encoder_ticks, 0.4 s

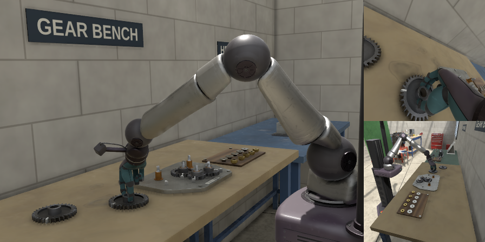R joints -62 45 -45 91 -5 35 67, 583 203 873, 1 0 -100, 85 -53 0, 28, tips 15 25 124, 24 68 125, 6 67 125, -10 40 64, -21 39 58. Torso joints 597. Base. Camera -191 924 1241, 61 -78 -14, -79 -61 -3
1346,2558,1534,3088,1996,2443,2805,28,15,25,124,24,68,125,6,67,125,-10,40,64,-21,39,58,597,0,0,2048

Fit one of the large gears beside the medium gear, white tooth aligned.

1403,2473,1571,3119,1972,2399,2675,13,18,52,115,22,53,121,6,52,119,-10,40,60,-20,40,55,597,0,0,2048
